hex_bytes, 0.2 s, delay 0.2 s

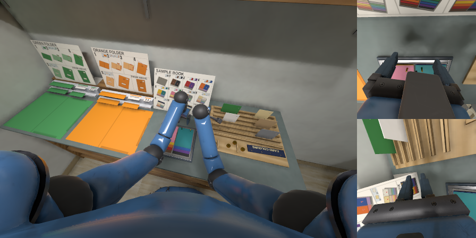R 187 623 461, 37 81 45, -24 55 -80, 22. L 17 669 474, 1 100 8, 91 2 -41, 94. Base. Camera 731, 0 81 58, 100 0 0

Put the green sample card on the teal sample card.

8F262E8A468A8F1761C30800800800800800800000800800800
